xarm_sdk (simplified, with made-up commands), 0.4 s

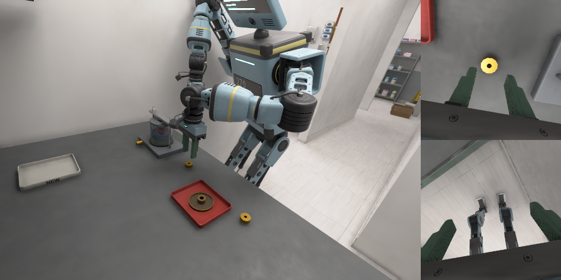R 359 -71 118, 0 0 -100, 0 -100 0, 110. L 499 292 66, 1 1 -100, 26 -97 -1, 42. Base. Camera 737 904 461, -41 -79 -46, -91 40 12
right.set_servo_cartesian([358.5, -70.9, 118.4, -180.0, -0.1, 0.0])
right.set_gripper_position(850)
left.set_servo_cartesian([499.4, 291.5, 65.6, -179.7, -0.4, 15.0])
left.set_gripper_position(326)
base.move(0.0, 0.0, 0.0)

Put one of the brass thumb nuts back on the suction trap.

right.set_servo_cartesian([358.5, -71.2, 118.1, -180.0, 0.0, 0.0])
left.set_servo_cartesian([498.4, 293.4, 60.5, -179.6, -0.3, 15.2])
base.move(0.1, 0.2, 0.0)
